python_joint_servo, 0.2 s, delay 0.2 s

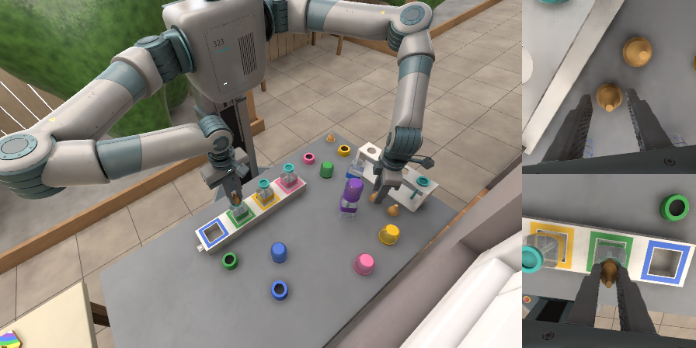R joints 94 56 -108 137 -99 79 83, 419 -260 155, 0 0 -100, -3 -100 0, 21. L joints 91 23 -123 81 97 -58 95, 669 163 32, 0 0 -100, 63 -77 0, 46. Torso joints 761. Base. Camera 838 -400 760, -55 33 -76, 61 79 -10
right.servo_j([1.649, 0.984, -1.882, 2.394, -1.724, 1.375, 1.452])
right.gripper.move(0.021)
left.servo_j([1.596, 0.401, -2.153, 1.411, 1.699, -1.012, 1.653])
left.gripper.move(0.046)
torso.move(0.761)
base.move(0.000, 0.000, 0.000)

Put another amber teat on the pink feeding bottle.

right.servo_j([1.653, 0.986, -1.883, 2.395, -1.719, 1.374, 1.450])
right.gripper.move(0.067)
left.servo_j([1.569, 0.395, -2.150, 1.390, 1.687, -1.003, 1.648])
left.gripper.move(0.017)
torso.move(0.766)
